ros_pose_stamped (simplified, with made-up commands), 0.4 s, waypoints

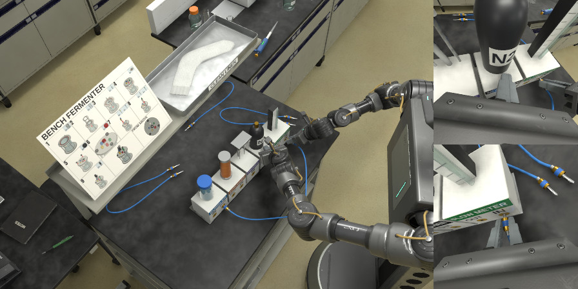R 460 -363 59, 61 -16 -78, -48 -85 -20, 13. L 557 -254 130, 40 -68 -61, -87 -50 0, 0. Base. Camera 469 748 1659, 16 -54 -83, -98 -19 -7
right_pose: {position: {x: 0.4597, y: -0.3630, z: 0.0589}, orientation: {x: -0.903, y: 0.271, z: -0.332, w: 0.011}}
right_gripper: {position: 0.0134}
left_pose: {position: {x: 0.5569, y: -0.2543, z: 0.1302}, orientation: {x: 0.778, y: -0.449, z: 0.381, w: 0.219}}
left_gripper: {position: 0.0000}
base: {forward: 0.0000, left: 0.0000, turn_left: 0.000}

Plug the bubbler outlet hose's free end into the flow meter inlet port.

right_pose: {position: {x: 0.4849, y: -0.3791, z: 0.0576}, orientation: {x: -0.898, y: 0.276, z: -0.343, w: 0.009}}
right_gripper: {position: 0.0005}
left_pose: {position: {x: 0.5612, y: -0.2545, z: 0.1153}, orientation: {x: 0.784, y: -0.453, z: 0.367, w: 0.212}}
base: {forward: 0.0003, left: 0.0000, turn_left: 0.000}
